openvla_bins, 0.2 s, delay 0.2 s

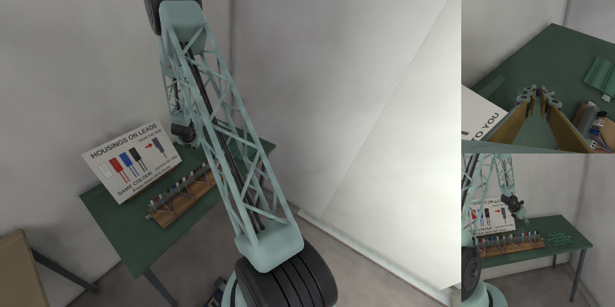R -227 -45 1167, -3 21 98, 98 19 -1, 10. Camera 820, 0 -76 -65

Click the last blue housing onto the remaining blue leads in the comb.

116 146 94 95 106 110 0
